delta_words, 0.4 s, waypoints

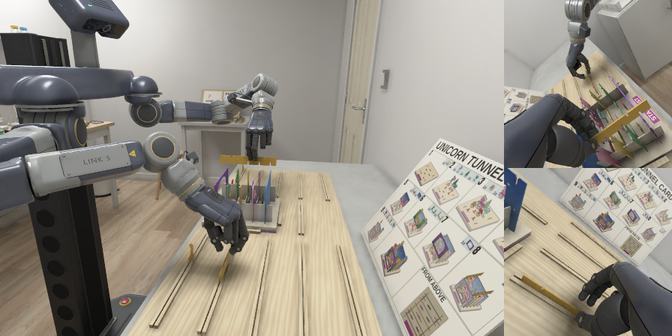R -49 341 554, 6 100 0, 99 -6 -14, 14, tips 15 32 124, 24 61 126, 6 61 125, -10 40 66, -22 39 60. L 8 231 876, -1 100 -6, 14 6 99, 0, tips 15 -40 124, 24 -52 125, 7 -52 125, -10 -43 56, -22 -42 51. Base. Camera 1197, 0 29 96, 100 -1 0

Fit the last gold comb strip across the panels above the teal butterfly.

R right 1 down 1 tipaway 0 close 1t500500500i500500500m500500500r500500500l500500500 L down 4 away 1 tipaway 0 open 1t501489496i499505498m499507496r500500500l500500500
